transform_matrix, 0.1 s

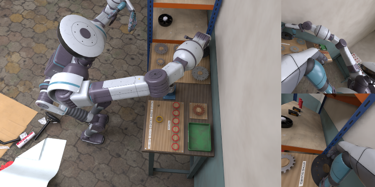R 820 358 876, 1 1 -100, 45 89 2, 93, tips 22 2 154, 34 113 156, 8 118 155. L 296 270 1151, -40 -86 -31, -92 35 20, 119, tips 21 14 152, 30 -130 154, 6 -130 154. Base. Camera 604 -827 2341, -9 47 -88, 99 14 -2
right matrix: -0.895 0.447 0.008 0.820 0.447 0.895 0.014 0.358 -0.001 0.016 -1.000 0.876; gripper: 0.093; thumb: 0.022 0.002 0.154; index: 0.034 0.113 0.156; middle: 0.008 0.118 0.155
left matrix: 0.057 -0.915 -0.399 0.296 -0.365 0.352 -0.862 0.270 0.929 0.195 -0.314 1.151; gripper: 0.119; thumb: 0.021 0.014 0.152; index: 0.030 -0.130 0.154; middle: 0.006 -0.130 0.154
base: 0.000 0.000 0.000

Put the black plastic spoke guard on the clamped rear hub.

right matrix: -0.884 0.467 0.004 0.803 0.467 0.884 0.012 0.327 0.002 0.013 -1.000 0.898; gripper: 0.078; thumb: 0.023 0.026 0.154; index: 0.033 0.104 0.155; middle: 0.008 0.104 0.154
left matrix: 0.057 -0.915 -0.399 0.296 -0.366 0.353 -0.861 0.269 0.929 0.195 -0.315 1.151; thumb: 0.021 0.013 0.152
base: 0.000 0.000 -0.001
